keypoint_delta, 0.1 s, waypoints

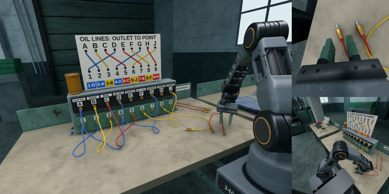R 400 389 708, -23 90 -38, -85 0 52, 31. Base. Camera 452, -2 30 95, 100 5 0

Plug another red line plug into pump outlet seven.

R500512495501501501501501501 B500500500
